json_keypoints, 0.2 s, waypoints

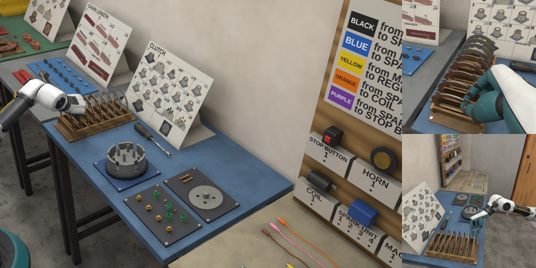R 471 -253 976, 5 60 -80, 100 -9 -1, 0, tips 15 40 124, 16 53 125, 6 44 63, -10 41 57, -22 41 52. Base. Camera -190 -1542 1852, 61 56 -57, 71 -70 7
{"arm": {"points": [465.6, -324.9, 1071.7, 461.5, -252.1, 975.9, 481.4, -253.9, 975.7], "thumb": [15.3, 40.0, 124.0], "index": [16.4, 53.1, 125.2], "middle": [6.2, 44.3, 63.1], "ring": [-9.7, 41.2, 56.6], "little": [-21.6, 41.0, 51.6]}, "base": [0.0, 0.0, 0.000]}

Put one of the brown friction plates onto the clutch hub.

{"arm": {"points": [465.1, -324.9, 1076.3, 461.0, -252.1, 980.5, 480.9, -253.9, 980.3], "thumb": [16.5, 49.6, 120.8], "index": [17.8, 43.6, 121.4], "middle": [6.2, 45.0, 62.4], "ring": [-10.5, 41.8, 56.4], "little": [-21.5, 41.7, 51.0]}}
